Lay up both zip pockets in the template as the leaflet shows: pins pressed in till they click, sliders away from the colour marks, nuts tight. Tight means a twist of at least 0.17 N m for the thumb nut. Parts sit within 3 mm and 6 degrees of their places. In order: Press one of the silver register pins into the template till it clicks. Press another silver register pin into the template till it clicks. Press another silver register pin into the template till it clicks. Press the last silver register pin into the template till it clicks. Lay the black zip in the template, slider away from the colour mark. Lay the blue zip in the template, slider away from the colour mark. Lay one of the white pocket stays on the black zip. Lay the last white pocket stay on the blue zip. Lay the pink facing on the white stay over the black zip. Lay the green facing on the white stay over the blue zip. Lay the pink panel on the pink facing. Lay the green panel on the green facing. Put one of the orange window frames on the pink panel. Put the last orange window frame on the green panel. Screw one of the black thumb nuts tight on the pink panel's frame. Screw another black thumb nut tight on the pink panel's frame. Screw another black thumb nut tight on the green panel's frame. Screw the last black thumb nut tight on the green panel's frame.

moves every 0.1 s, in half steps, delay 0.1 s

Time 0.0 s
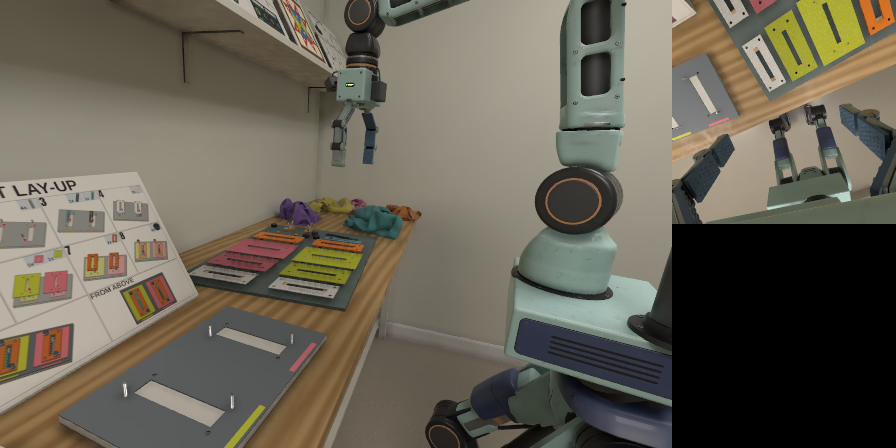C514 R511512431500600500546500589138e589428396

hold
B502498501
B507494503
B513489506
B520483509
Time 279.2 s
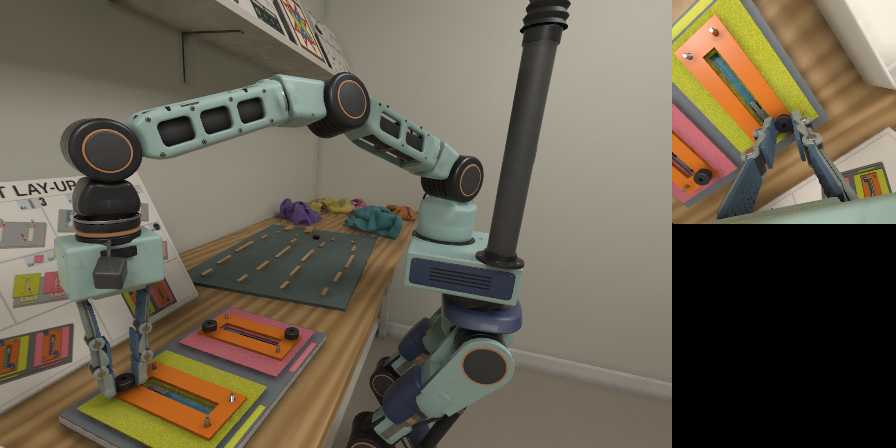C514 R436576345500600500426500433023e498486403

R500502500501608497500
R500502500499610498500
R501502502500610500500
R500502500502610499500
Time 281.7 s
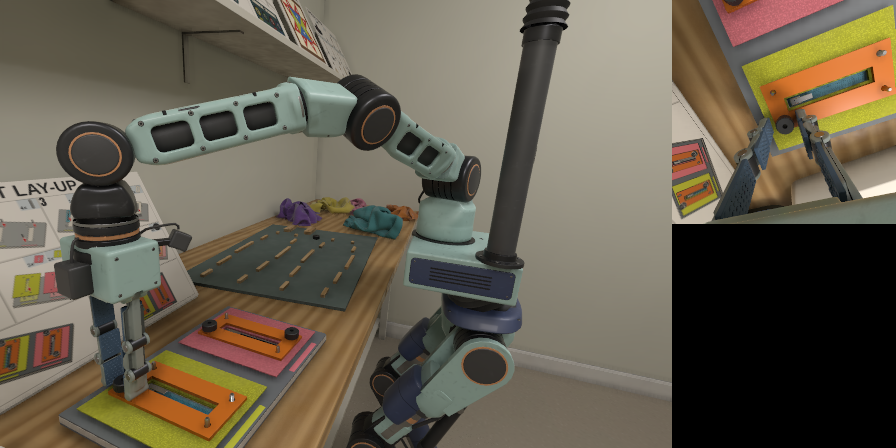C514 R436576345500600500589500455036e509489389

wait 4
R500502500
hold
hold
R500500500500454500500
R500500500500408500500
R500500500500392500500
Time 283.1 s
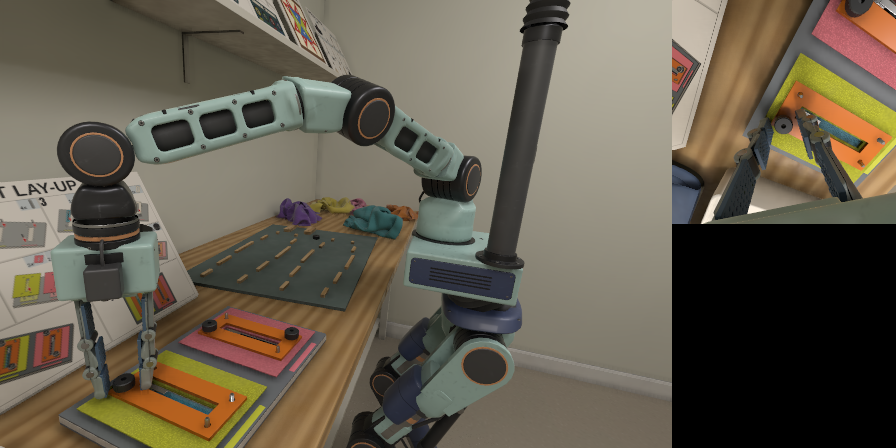C514 R436576345500600500588500548036e507488392

R502500499500390500500
R500500500501392502500
R500500500500394500500
R500500500500392500500
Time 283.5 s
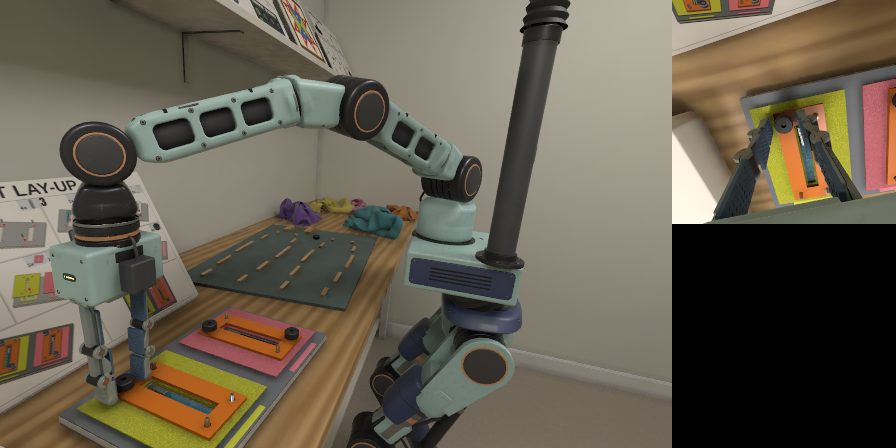C514 R436576345500600500522500598036e505486395

R498500501500390500500
R500498500500392500500
R500500500500392500500
R499500498498392501500
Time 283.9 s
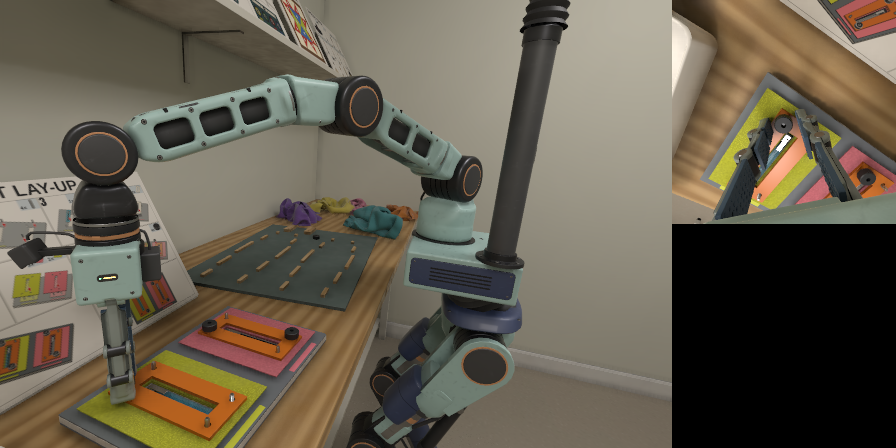C514 R436576345500600500443500582036e503486397

R500500500500390500500
R500500500501390502500
R502500499500392500500
R500498500500392500500e496502506
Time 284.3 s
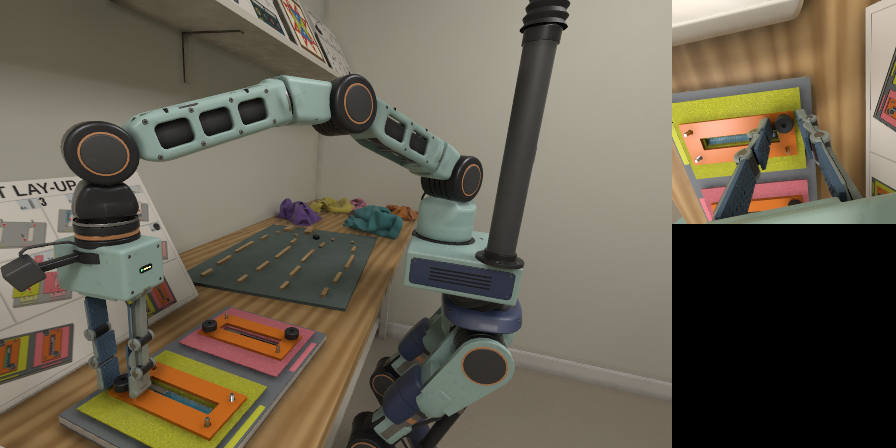C514 R436576345500600500401500513036e501486400

R500500500500392500500
R500500500500392500500
R500500500498392501500
R500500500498392501500
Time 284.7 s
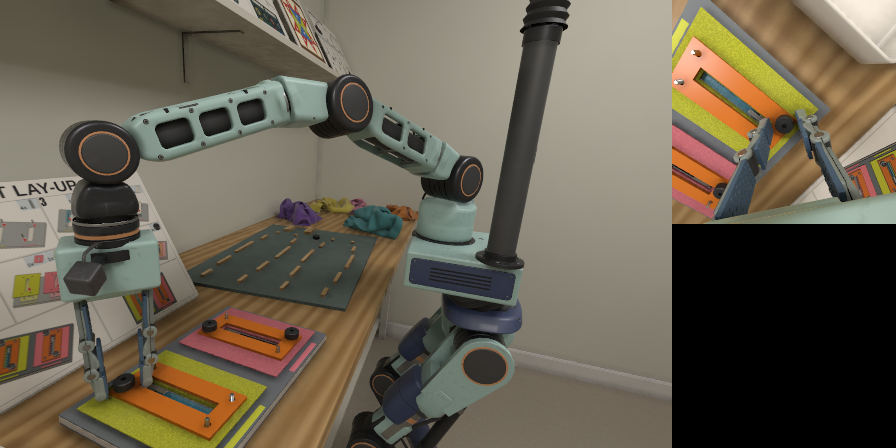C514 R436576345500600500424501435036e499487402

R500500500501392502500
R500500500501392502500
R502500499500400500500
R501500502500438500500
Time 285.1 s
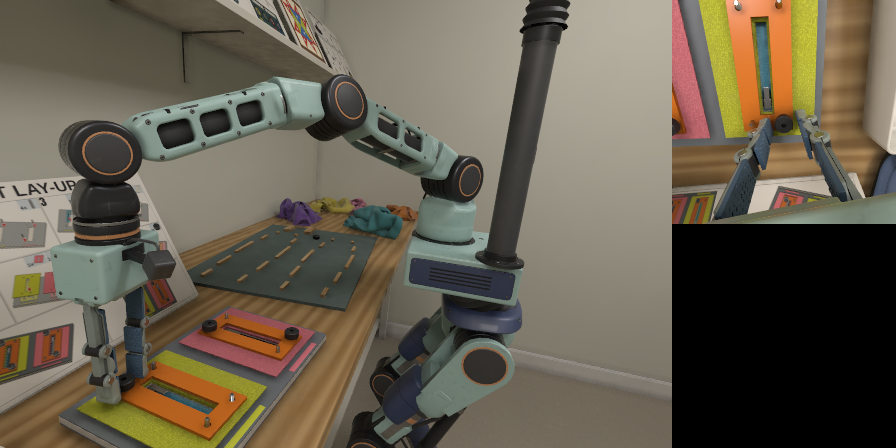C514 R436576345500600500497500400036e497487405

R500502500500480500500
hold
R500500500500500500482
hold
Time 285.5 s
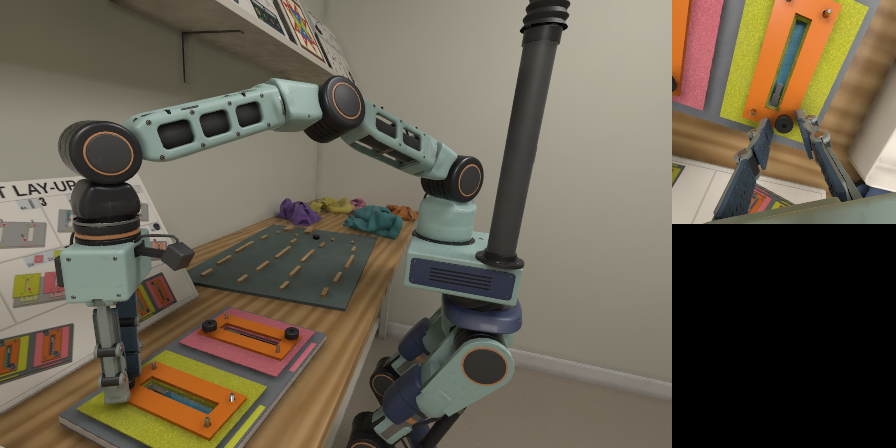C514 R436576345500600500524500403036e496488405

hold
hold
hold
hold
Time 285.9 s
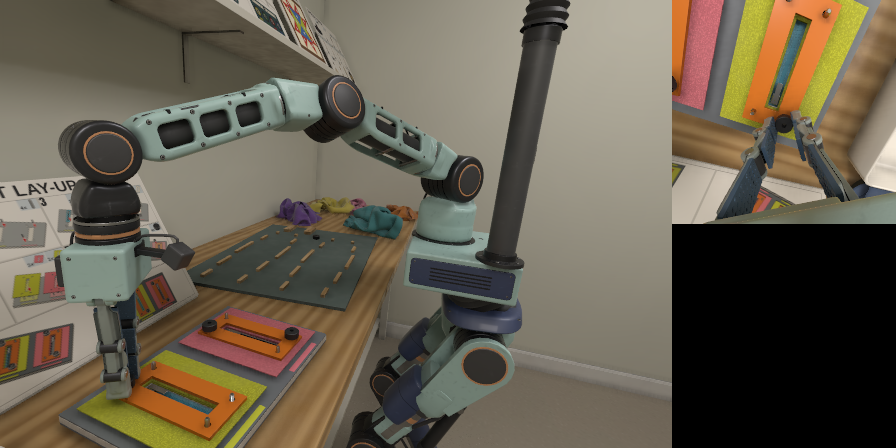C514 R436576345500600500525500403023e497487405

R500500500500500500494
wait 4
R500500500500546500500
R500500500500594500500
R500500500500608500500
R500500500499608498500
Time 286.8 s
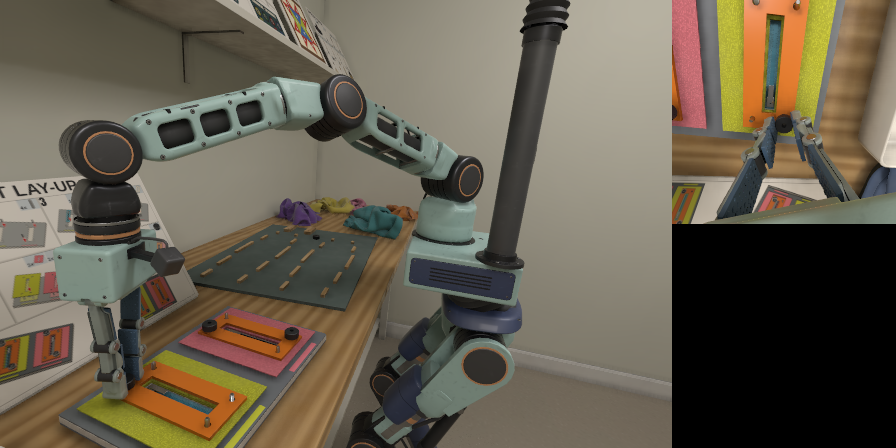C514 R436576345500600500489500401023e497487404

R500500500499608498500
R500502500500608500500
R500502500502608499500
R500502500502608499500
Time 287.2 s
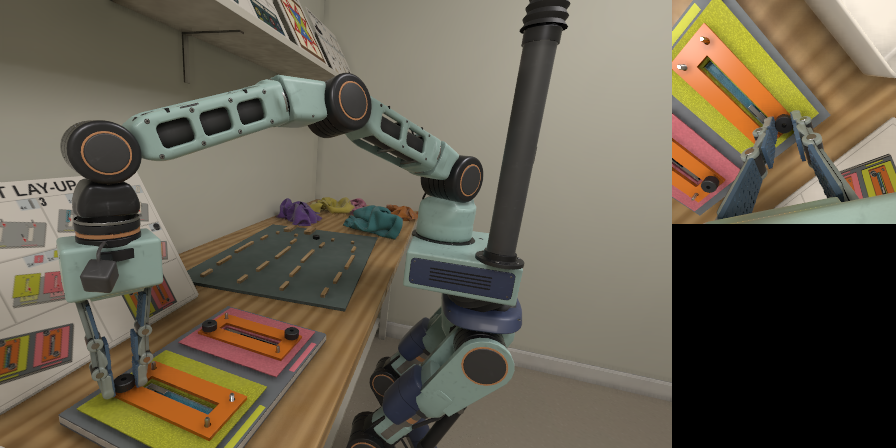C514 R436576345500600500419500441023e499486402

R500502500500610500500
R500502500500610500500
R500502500499608498500
R500502500499608498500
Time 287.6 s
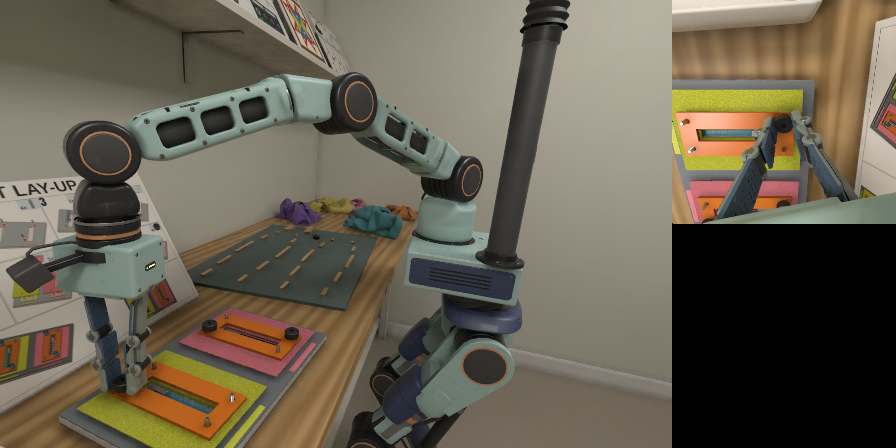C514 R436576345500600500402500521023e501486400

R500502500501608497500
R500502500501608497500
R500502500500610500500
R500502500500608500500
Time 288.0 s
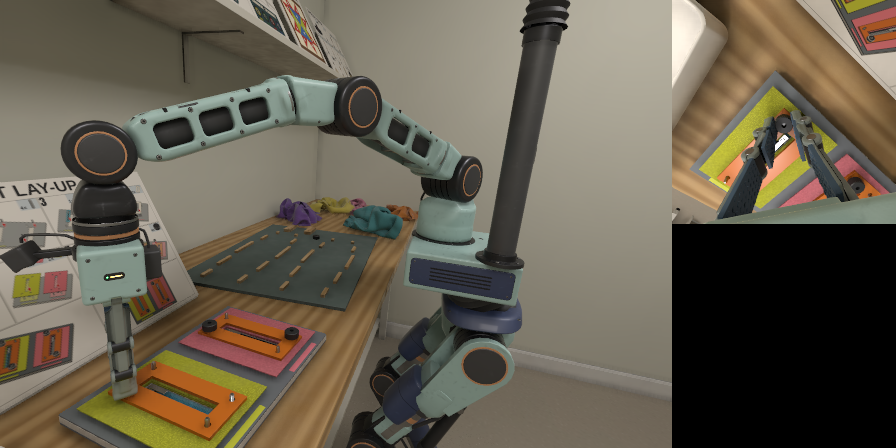C514 R436576345500600500449500586023e503486397

R500502500500610500500
R500502500500610500500e511502484
R500504500500608500500
R500504500500608500500
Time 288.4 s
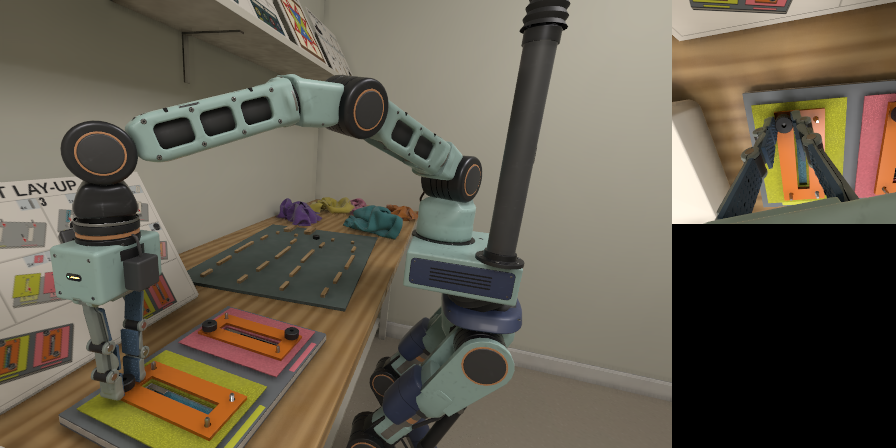C514 R436576345500600500530500596023e505486394

R500504500500610500500
R500504500500610500500
R500504500499610498500
R500504500499610498500
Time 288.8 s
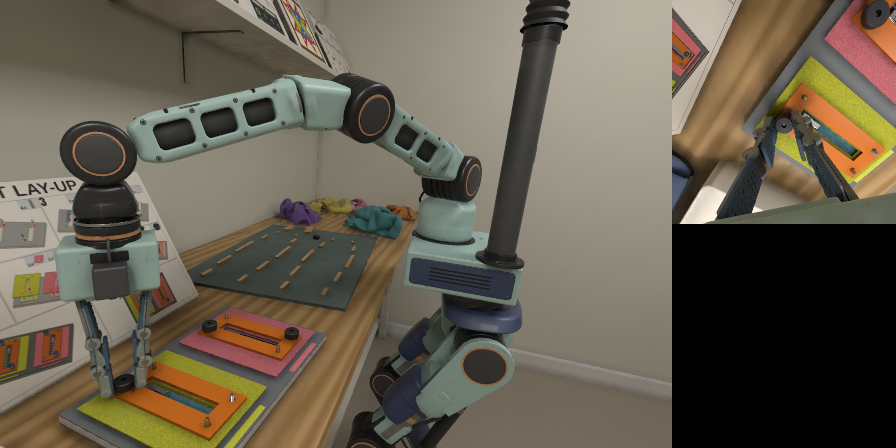C514 R436576345500600500590500543023e507487392

R500504500502612499500
R500504500503602501504
R500502500501564502500
R498502501500522500500
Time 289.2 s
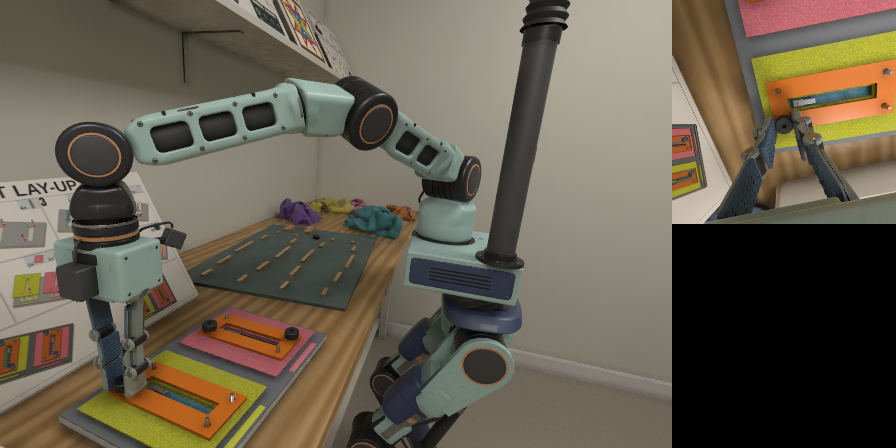C514 R436576345500600500593500464023e508489390

R498502501500504500504
hold
hold
hold
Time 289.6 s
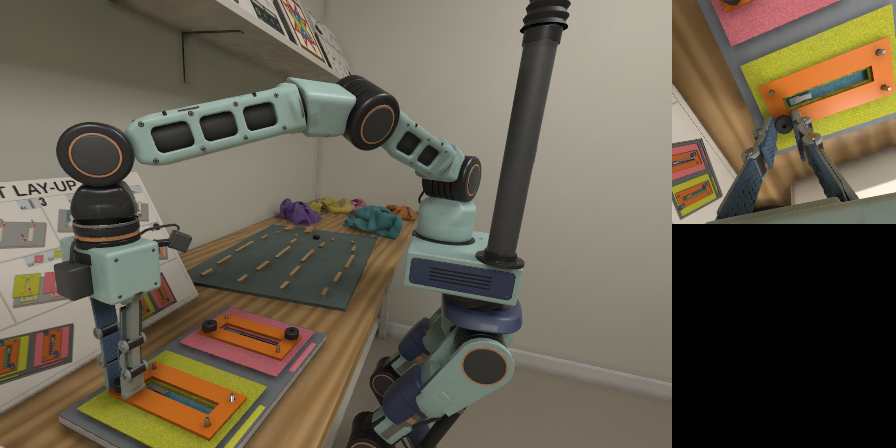C514 R436576345500600500589500455023e509489390

R498502501500500500515
R498502501500500500510
hold
hold
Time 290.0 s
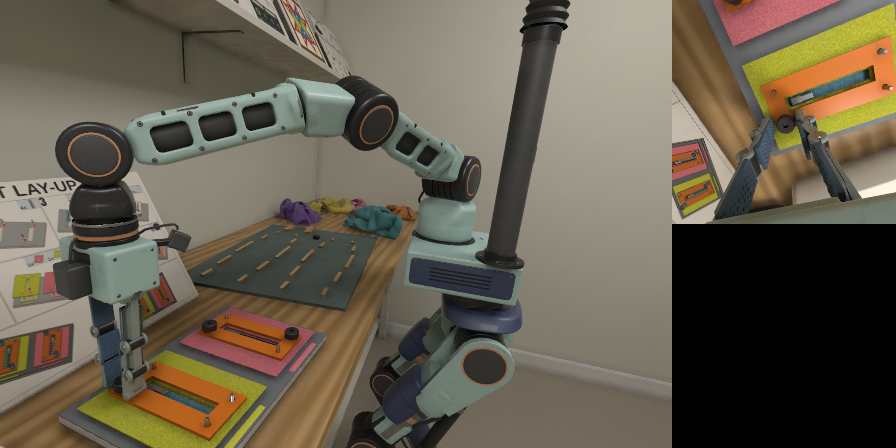C514 R435576345500600500589500455032e508489390

R502494499
R502478499
R503458508501492502500
R506444523501478502500e519452506
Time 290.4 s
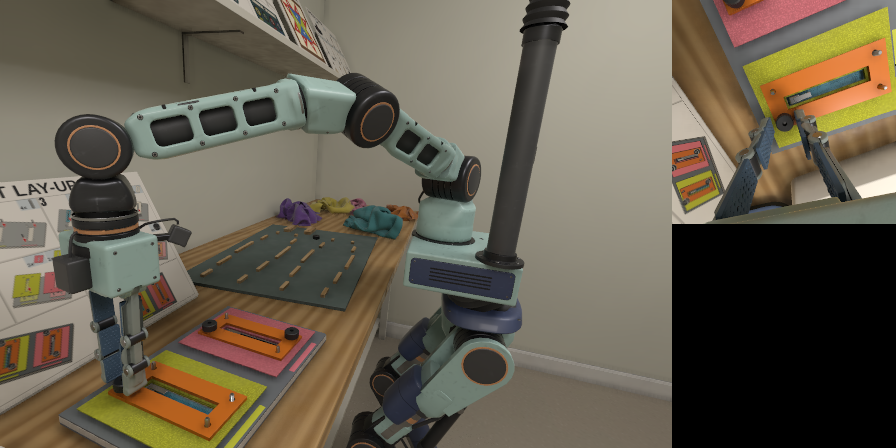C514 R436573345500600500590500455033e509488390

R512452549500466500500e526434514
R521474575500462500500
R524492591502464499500
R525498593502464499500
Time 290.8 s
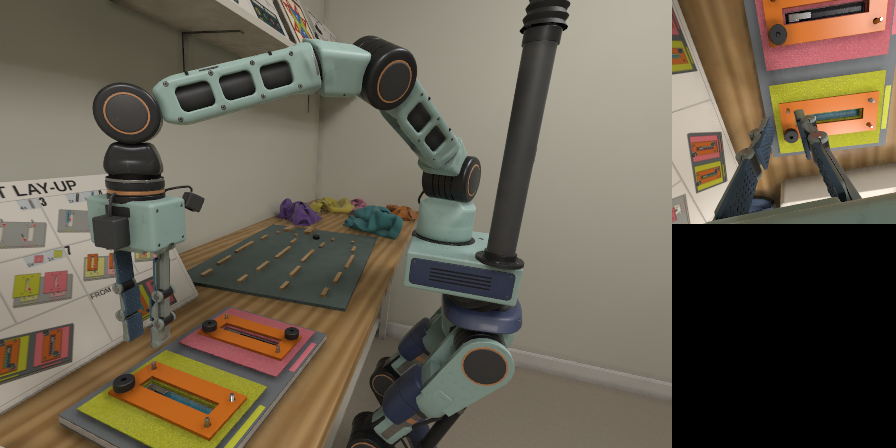C514 R439565358499600499598501479033e514473393

R523500594502464499500
R524498597501464497500
R526498595501464497500
R524500595502464499500
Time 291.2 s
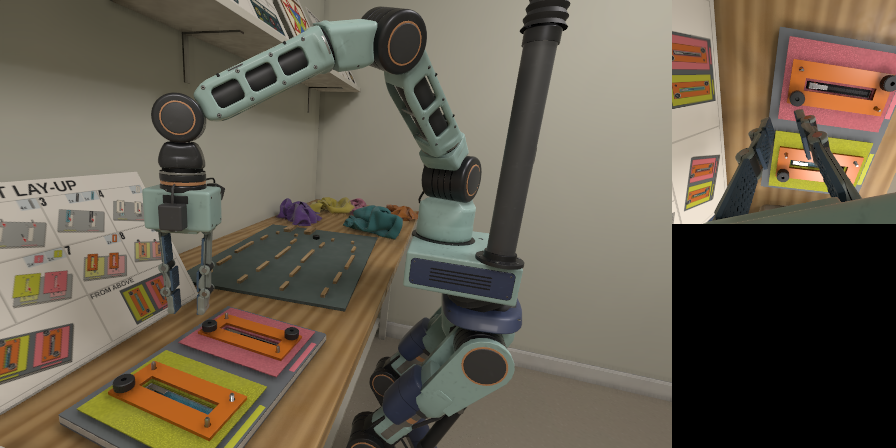C514 R445565379500600499600500507033e519459403

R525500593502462499500
R526498595502462499500
R524498595500464500500
R524500595500464500500
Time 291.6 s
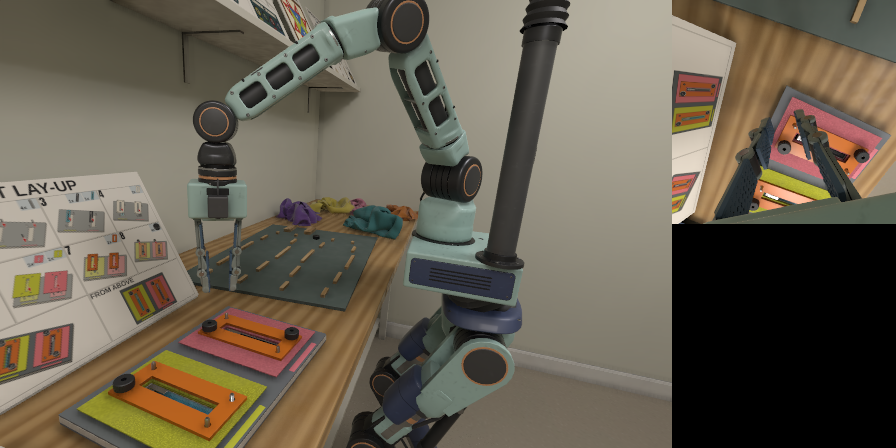C514 R450565400499600500594501535033e522449415

R524500597502464499500
R524498595502464499500
R525498593501464497500
R526500597501464497500
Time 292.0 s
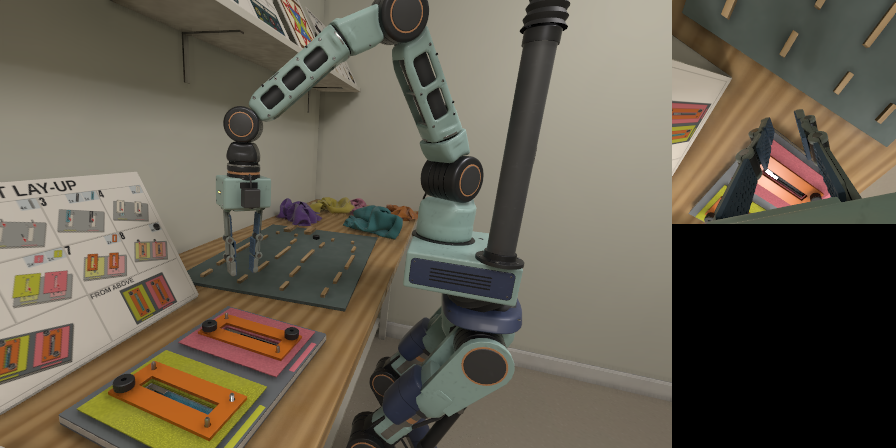C514 R456565421499600499581501559033e524442427

R524500595502464499500
R524500595502464499500
R524500595502464499500
R524500597502464499500
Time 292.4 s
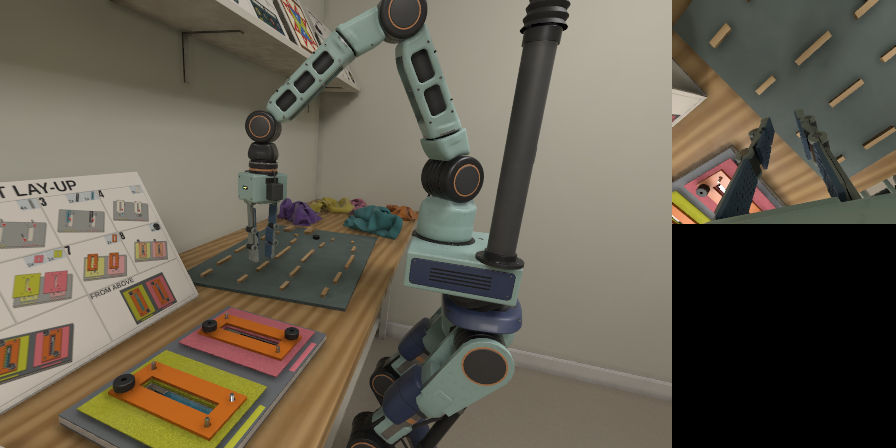C514 R461565443500600500561500579033e527438438

R526498595502464499500e510490535
R526500595502464499500e507494534
R526500597500462500500e505496539
R524500597500464500500
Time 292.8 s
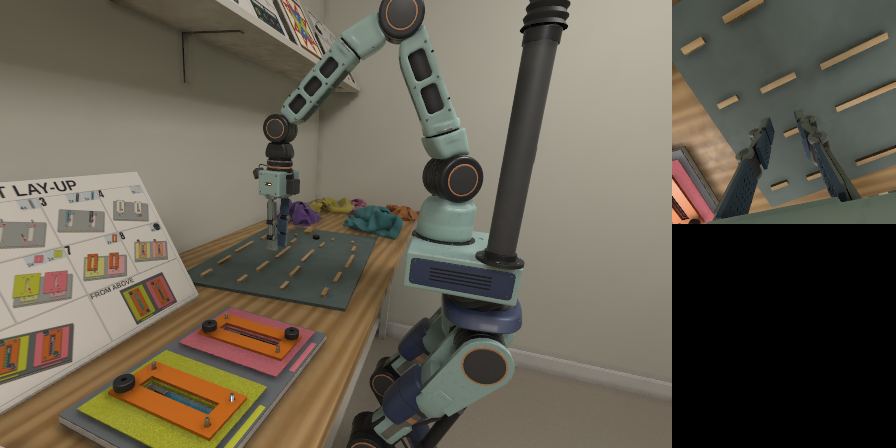C514 R467565464500600500537500593033e529436447

R526500597502464499500
R526500595502462499500
R526500595502462499500
R526500595502464499500
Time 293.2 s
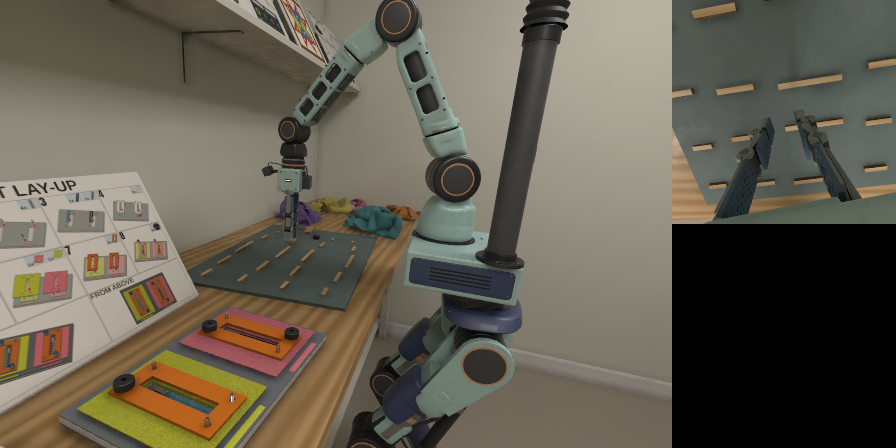C514 R473565485499600499509501600033e530435456

R526500597502464499500
R524500597502464499500
R524500597502464499500
R526500595502464499500
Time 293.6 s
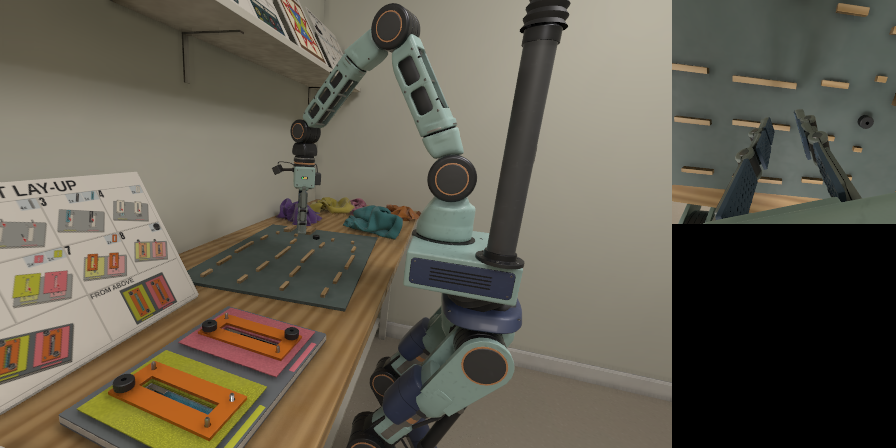C514 R478565506500600499482500598033e530437466

R527502594502462499500
R526500595502462499500
R525506593500464500500
R524516591500464500500
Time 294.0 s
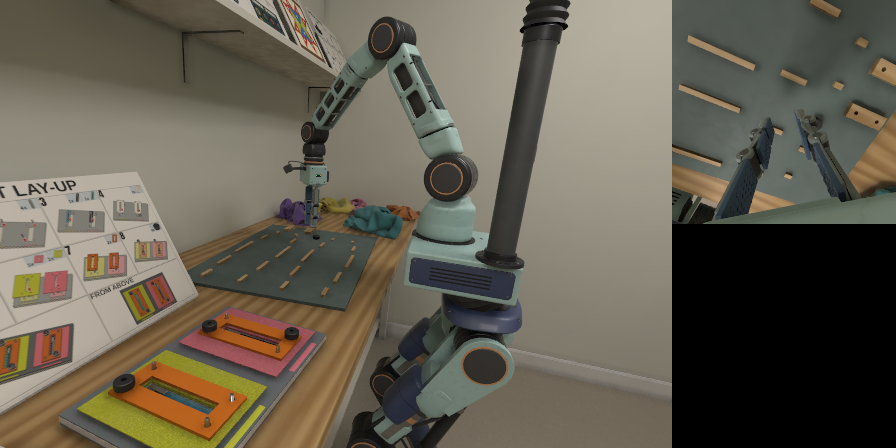C514 R484565527500600500454500589033e530439476

R518530572503464501500
R509542539503464501500
R504538513502472499500
R501520502
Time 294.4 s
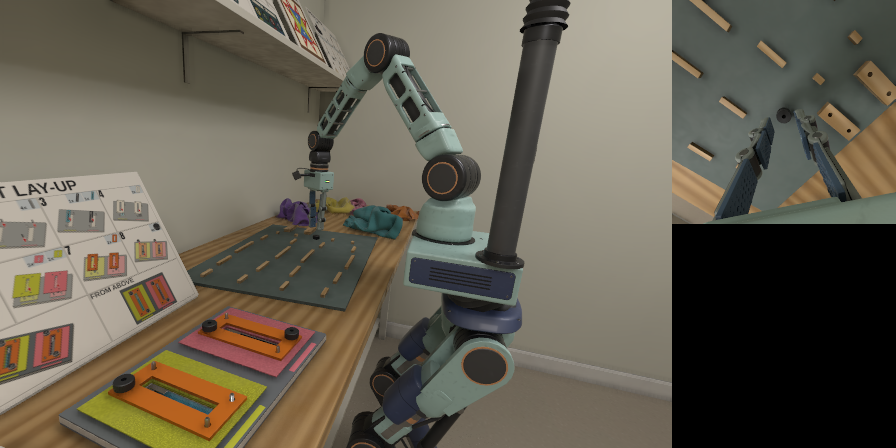C514 R487572540500600499432501574033e529445488

hold
hold
hold
R502514499
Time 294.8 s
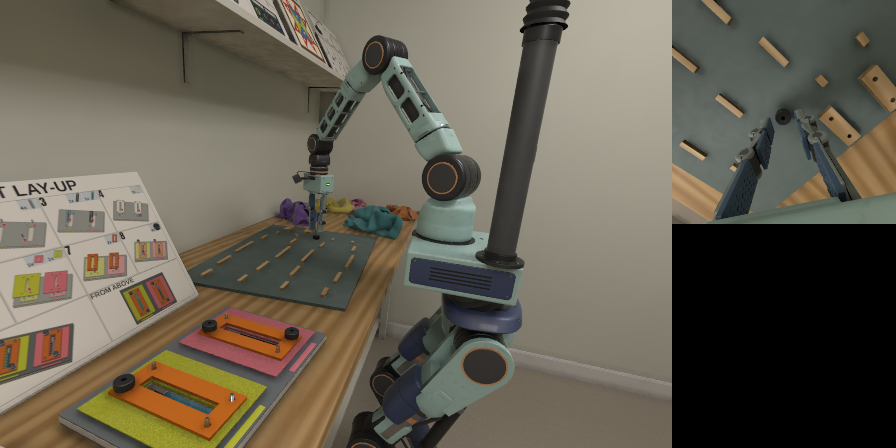C514 R487574540500600500430500572033e528446489

R501526497e487510504
R499530498e487512504
R500524500e492510507
R503516501e496506506
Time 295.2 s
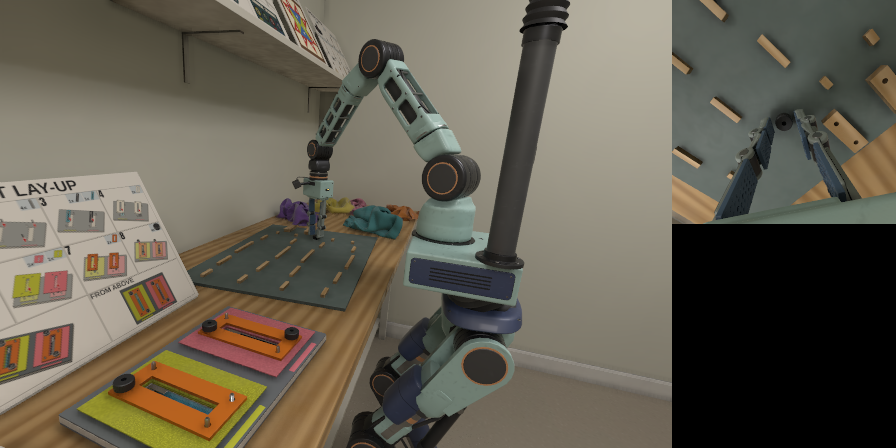C514 R487579539500600500430500572033e526448490

R500508500e497502503
hold
R500500500
R500500500500500500485
hold
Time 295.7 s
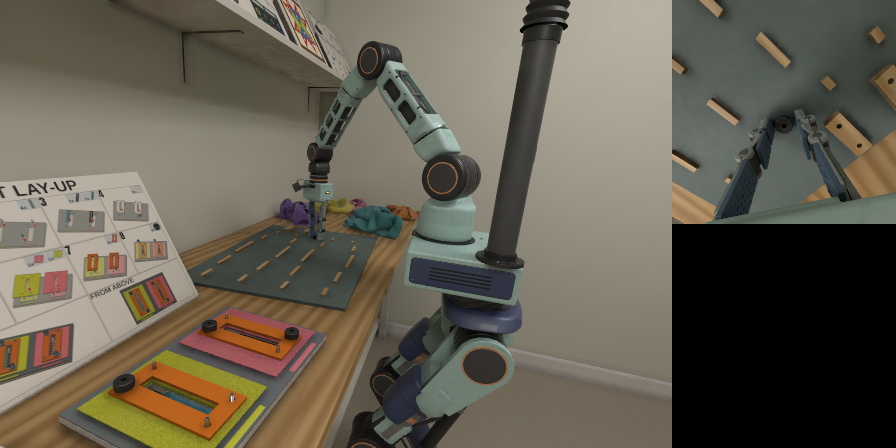C514 R487581539500600500430500572033e525449491

hold
hold
hold
hold
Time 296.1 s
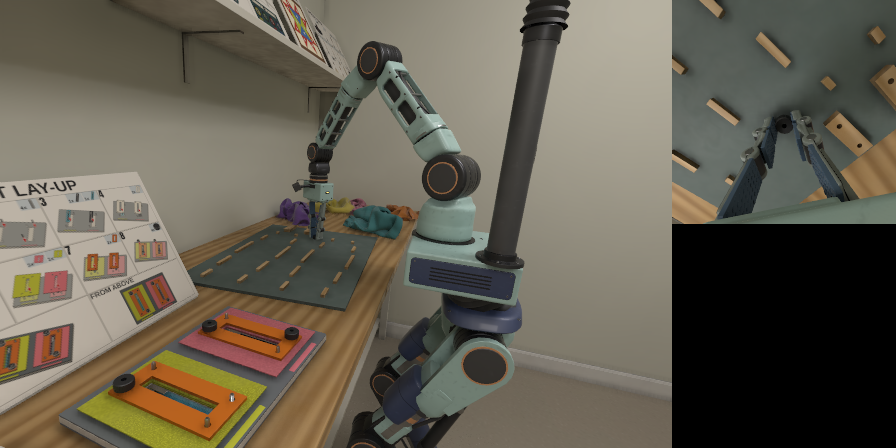C514 R487581539500600500430500572023e525449491

R500500500500500500494
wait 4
R501486502
R500468500500496500500
R501444491500484500500
R499432477500470500500
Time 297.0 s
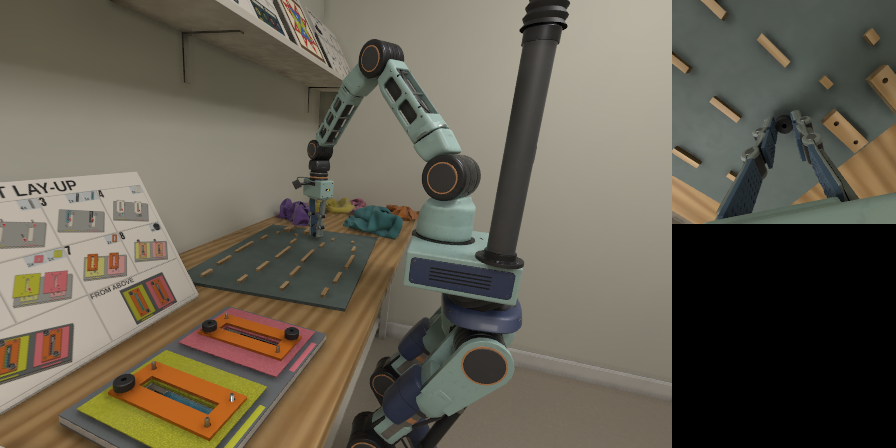C514 R487577539500600500430500571023e526447490

R495442447500462500500
R493464418500462500500
R490482402499462498500
R491494398497462499500
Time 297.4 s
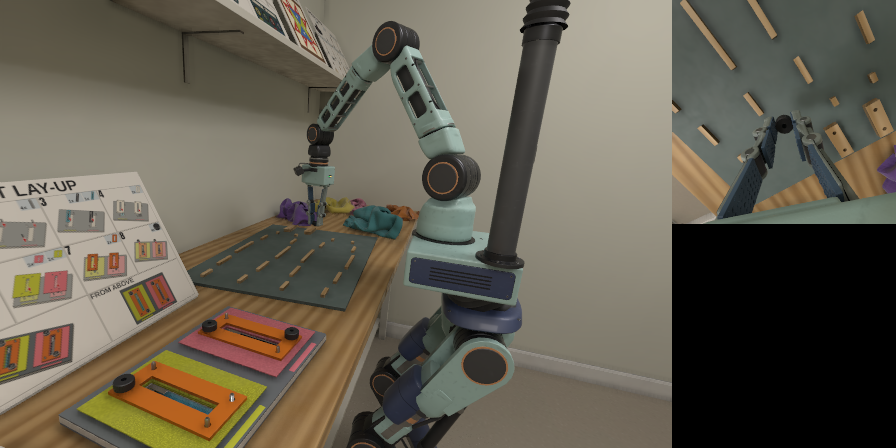C514 R487565528499600501414499551023e534439481

R490500396497462499500
R492500395498462501500
R493500397500462500500
R493500397500462500500
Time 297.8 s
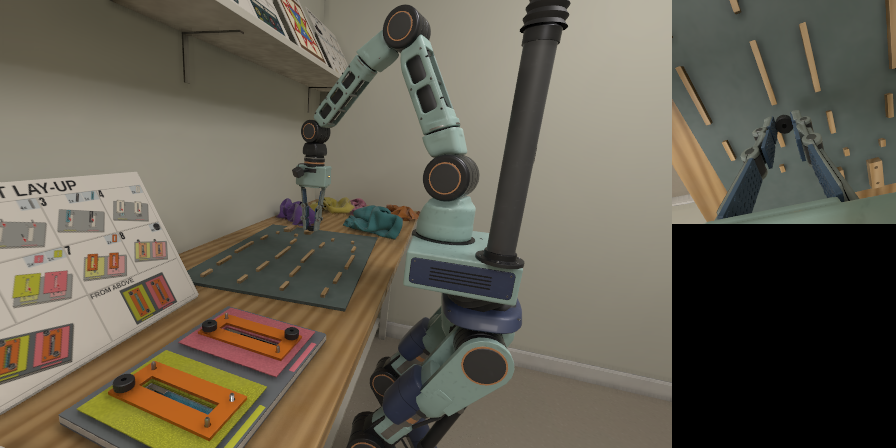C514 R485565506500600500403500523023e538434472

R491500398497464499500
R490500396497462499500
R490500396498462501500
R493500397498462501500
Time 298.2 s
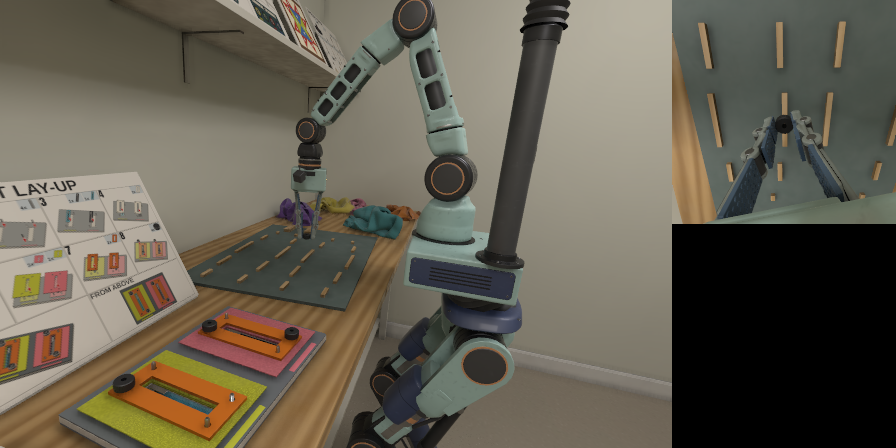C514 R483565483500600501400500494023e541432464

R491500398498462501500
R491500398497464499500
R492500395497464499500
R492500395498462501500
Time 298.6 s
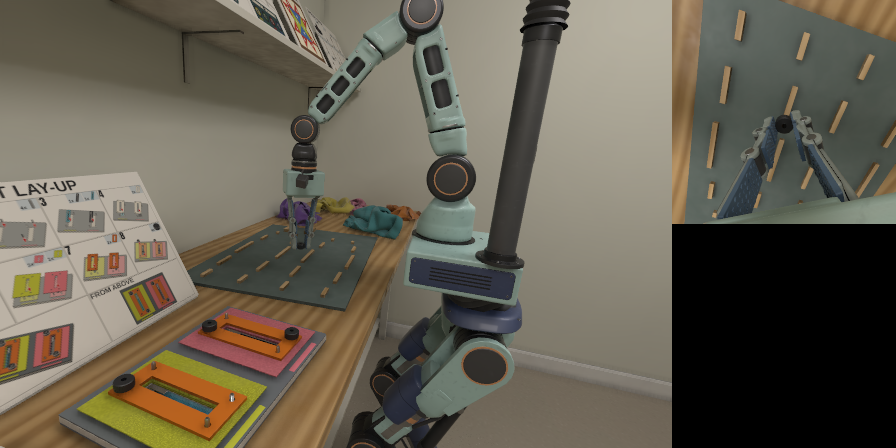C514 R481565460500600501406500466023e541431458

R492500395498462501500
R492500395498462501500
R493500397498462501500e480508473
R493500397498462501500
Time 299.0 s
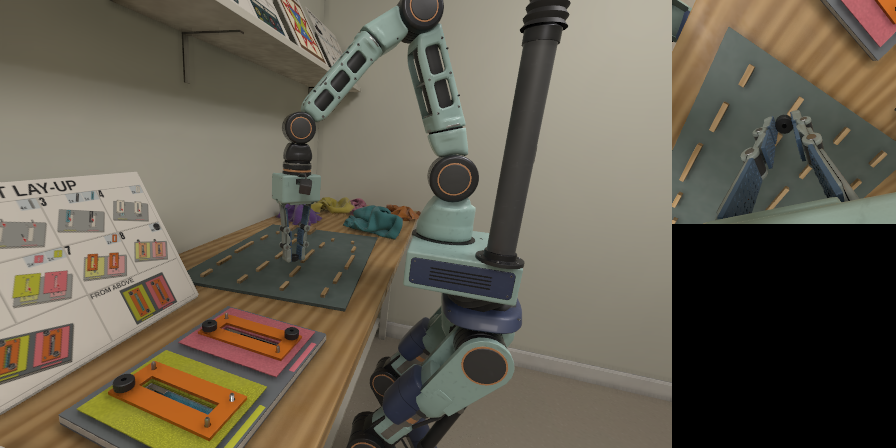C514 R480565437500600501420500440023e538432454

R492500395498462501500
R491500398498464501500
R493500397498462501500
R493500397500462500500
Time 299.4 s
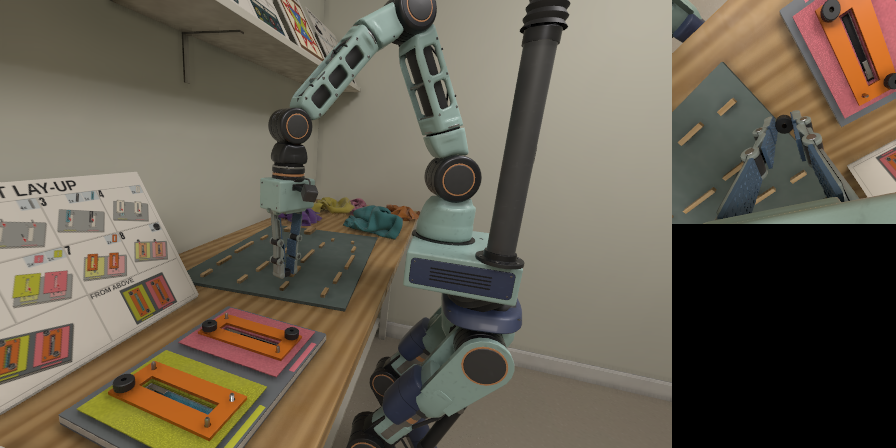C514 R478565414500600500441500419023e532435447

R493500397498464501500
R493500397498464501500
R493500397498462501500
R493500397498462501500
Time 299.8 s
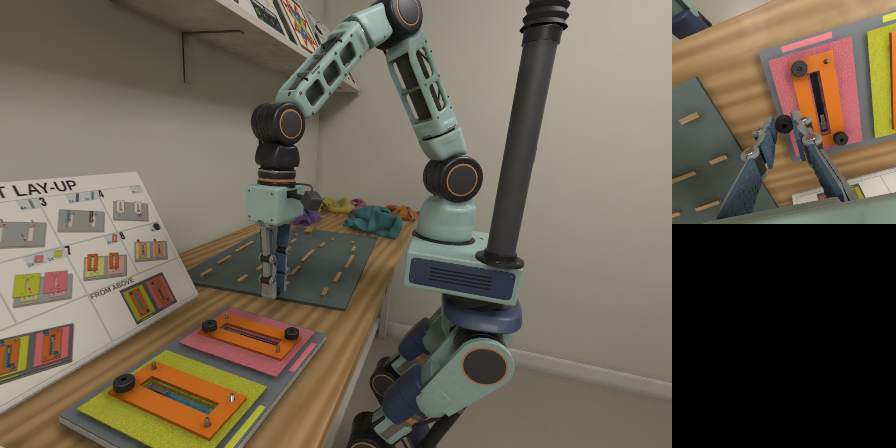C514 R476565392500600501466501406023e523440440

R493500397498462501500
R493500399498462501500
R491500398498462501500
R491502398498464501500
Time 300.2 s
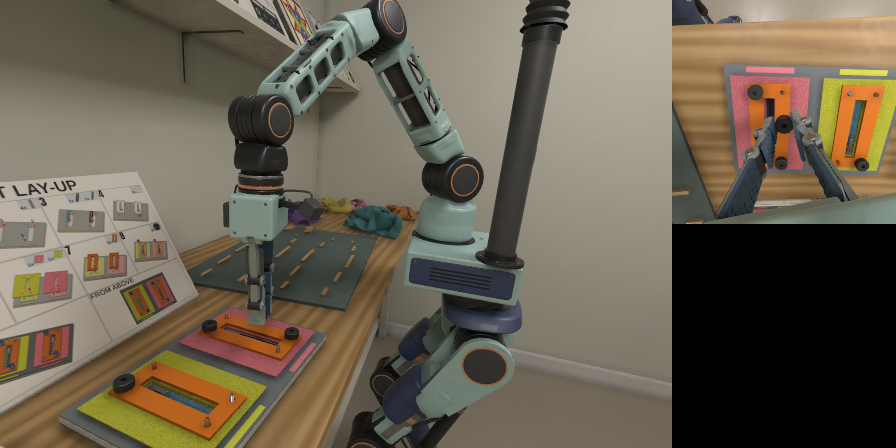C514 R474565369500600500496500400023e514448430

R492510401498464501500
R493518410499462503500
R495534436499462503500
R498546469498466501500
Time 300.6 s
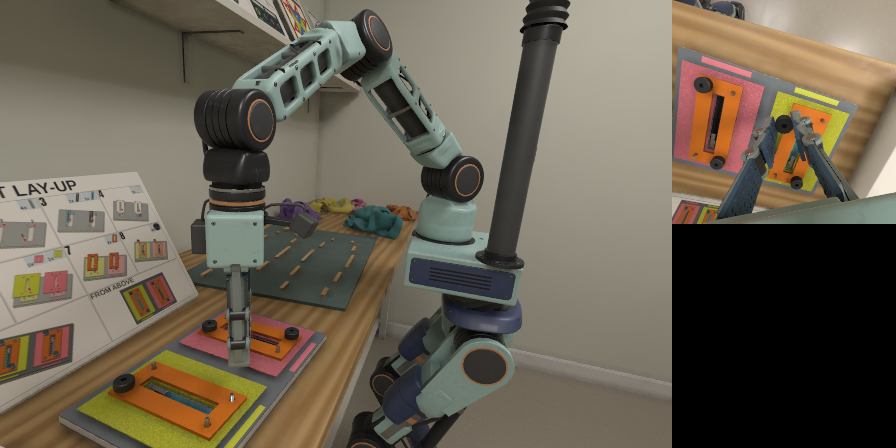C514 R473567347501600501525500403023e507460418

R499532492498478501500
hold
hold
R500500500
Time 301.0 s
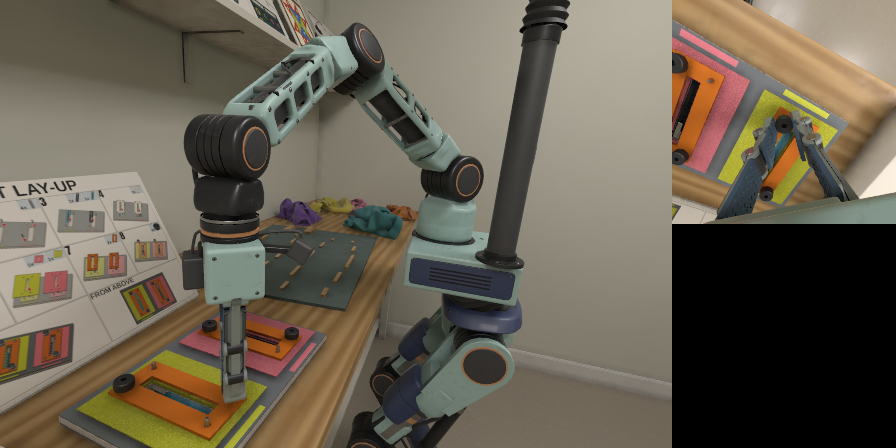C514 R472573343500600500541500409023e504465415

hold
R500502500
R499504503
R499506503
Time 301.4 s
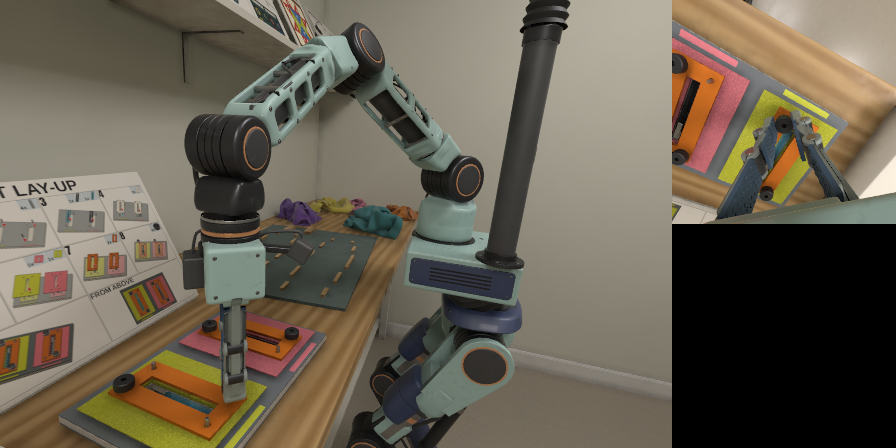C514 R472573343500600500541500409023e504465415

R499506503
R500506500
R500508500
hold
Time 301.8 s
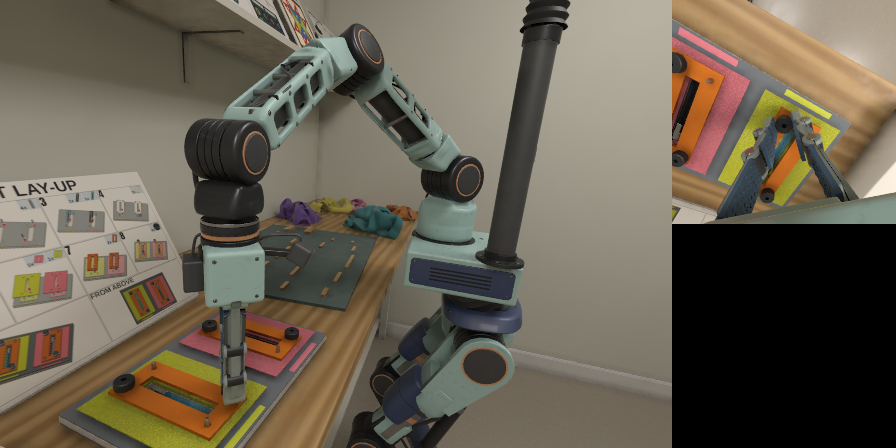C514 R472574343500600500540500409023e504465415

hold
R500500500
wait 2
R500504500
R500506500500508500500e506498494
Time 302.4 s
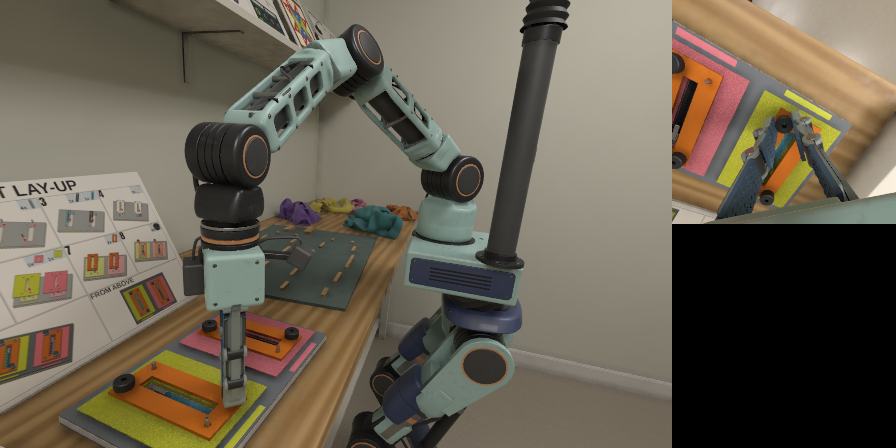C514 R472575343500600500540500409023e504466414

R500504500500544500500
R500504500500584500500
R498504501500604500500
R498504501499604498500
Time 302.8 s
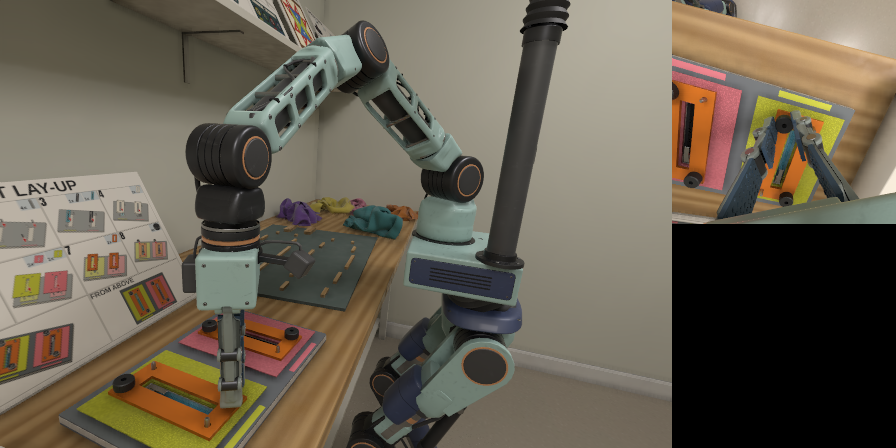C514 R472575343500600500508500400023e507464412

R498504501499606498500
R498504501502606499500
R498506501502606499500
R499506503502608499500
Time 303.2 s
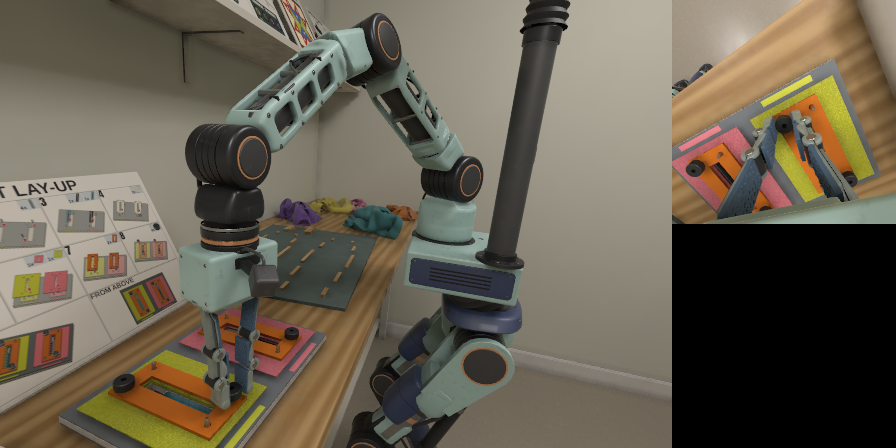C514 R472575343500600499435500424023e511462408

R499506503502608499500
R499506503502606499500
R499506503501604497500
R499506503501606497500
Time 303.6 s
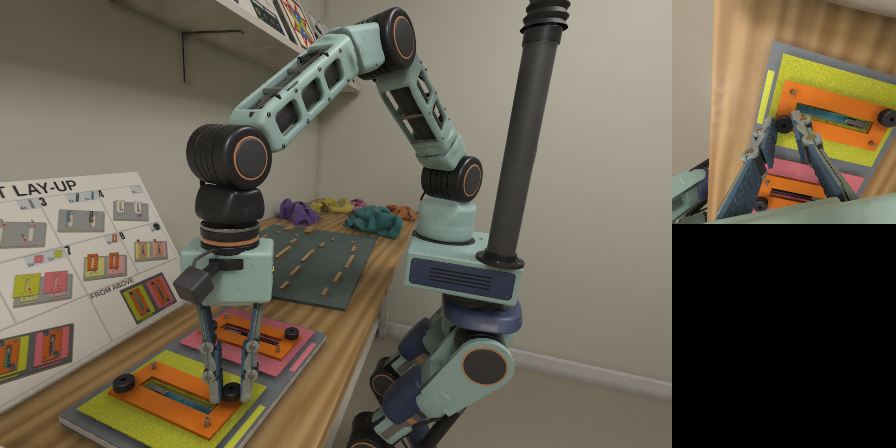C514 R472575343500600499400499495023e516461404

R499506504502606499500e526500472
R499506504502608499500
R499506504502606499500
R499506504502604499500
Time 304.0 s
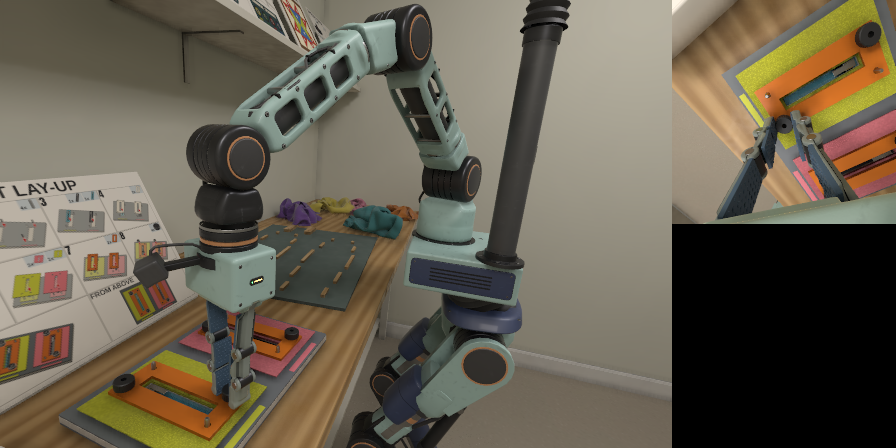C514 R471575343500600499427500568023e521460399

R499506504501606497500
R499506504501606497500
R501506504502606499500
R501506504503608501500
